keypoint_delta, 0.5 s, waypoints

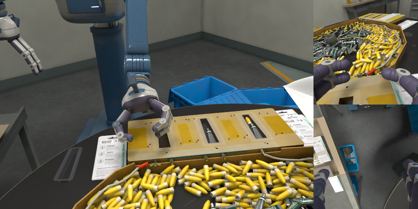R -427 280 738, -1 100 0, 100 1 -10, 126, tips 0 -75 146, 12 74 147, -12 74 147. L -49 371 506, 9 36 -93, -97 23 0, 49, tips 0 33 130, 12 -32 131, -12 -32 131. Camera 460, -3 49 87, 100 5 0

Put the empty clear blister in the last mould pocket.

R500500500500500501500500500 L358535503479495502489501495t500500500i500501500m500500500
